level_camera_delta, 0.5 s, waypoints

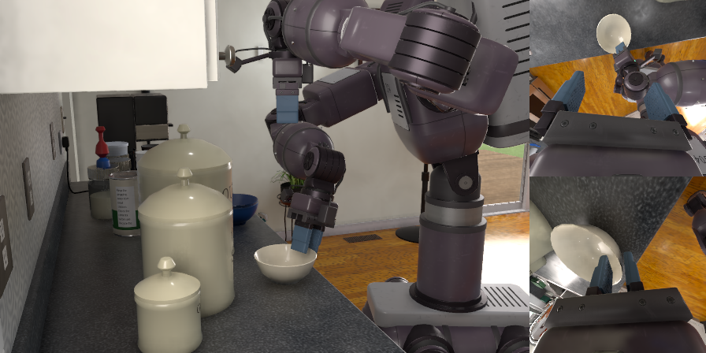R 78 375 1028, -25 94 -24, 68 35 64, 22. L 42 99 1004, 0 100 0, 5 0 100, 94. Camera 429, 0 21 98, 100 1 0

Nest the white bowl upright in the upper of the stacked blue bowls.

R501494500500500500478
